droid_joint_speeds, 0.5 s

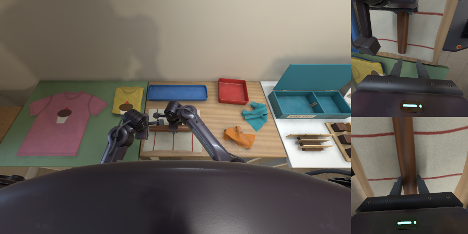R joints 13 -4 -30 73 -36 -85 -24, 432 11 21, 0 0 -100, 100 -1 0, 37. L joints -17 8 -13 119 -18 -89 -57, 381 148 111, 20 0 -98, -98 0 -20, 38. Torso joints 864. Base. Head 0 62. Camera 119 0 756, 47 0 -88, 0 -100 0

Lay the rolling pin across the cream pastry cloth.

[0.00, 0.00, 0.01, 0.00, 0.00, 0.00, 0.00, 0.49, 0.00, 0.00, 0.00, 0.00, 0.00, 0.00, 0.00, 0.65, 0.000, 0.000, 0.000, 0.000, 0.00, 0.00]
